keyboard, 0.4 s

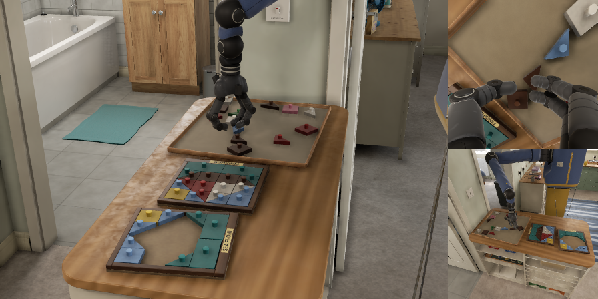R 7 719 1733, -1 100 -1, 83 2 55, 23, tips 0 -23 158, 15 22 160, -15 22 160. Base. Camera 777, -1 42 91, 100 2 0

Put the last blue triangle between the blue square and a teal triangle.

> d14 f5 w80 e5
